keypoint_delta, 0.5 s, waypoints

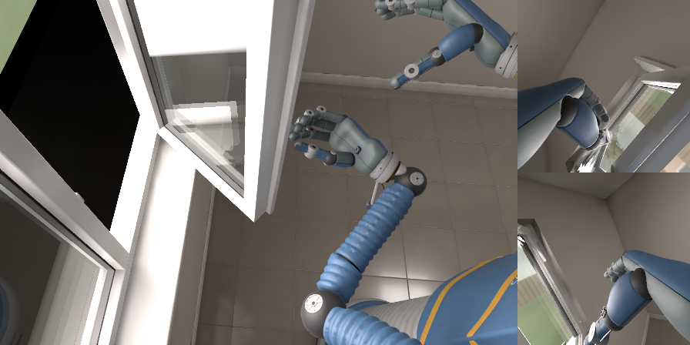R 319 600 650, -87 49 2, -13 -27 95, 154, tips 26 -17 196, 37 167 199, 7 168 200, -22 168 194. L 149 870 563, -94 -32 -11, 17 -19 -97, 20, tips 27 -52 198, 37 -98 200, 7 -98 199, -22 -99 194. Camera 2264, 4 88 47, 100 -4 0

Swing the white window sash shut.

R500500500499500500499500500 L488481512492538491494529483t500500501i500500500m500500501r500499500
